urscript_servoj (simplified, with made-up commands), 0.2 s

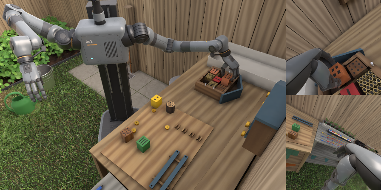R joints 51 126 -33 143 109 -46 28, 452 -260 324, 0 1 -100, 94 34 0, 96, tips 17 -13 122, 29 106 123, 6 107 125, -18 107 121. L joints -34 40 60 101 53 -74 1, 193 762 124, 0 -1 -100, -72 -70 1, 40, tips 18 -18 124, 26 -75 125, 6 -75 124, -14 -43 56. Torso joints 631. Base. Camera 1196 232 946, -73 -1 -68, 3 100 -5
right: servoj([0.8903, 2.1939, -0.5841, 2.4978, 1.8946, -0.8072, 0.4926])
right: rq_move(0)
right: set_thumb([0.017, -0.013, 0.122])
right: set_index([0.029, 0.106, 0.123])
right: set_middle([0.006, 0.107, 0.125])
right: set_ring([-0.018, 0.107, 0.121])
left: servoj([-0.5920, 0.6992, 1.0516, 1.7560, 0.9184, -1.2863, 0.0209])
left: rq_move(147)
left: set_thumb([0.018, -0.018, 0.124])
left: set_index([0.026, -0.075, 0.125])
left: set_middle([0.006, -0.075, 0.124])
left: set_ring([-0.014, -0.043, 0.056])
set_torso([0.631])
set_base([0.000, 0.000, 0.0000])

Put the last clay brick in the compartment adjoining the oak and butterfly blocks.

right: servoj([0.8906, 2.1954, -0.5853, 2.4978, 1.8958, -0.8059, 0.4911])
left: servoj([-0.5906, 0.6913, 1.0450, 1.7539, 0.9134, -1.2767, 0.0180])
left: rq_move(186)
left: set_thumb([0.022, -0.057, 0.111])
left: set_index([0.025, -0.056, 0.120])
left: set_middle([0.006, -0.056, 0.118])
left: set_ring([-0.013, -0.043, 0.056])
set_base([0.000, 0.000, -0.0003])
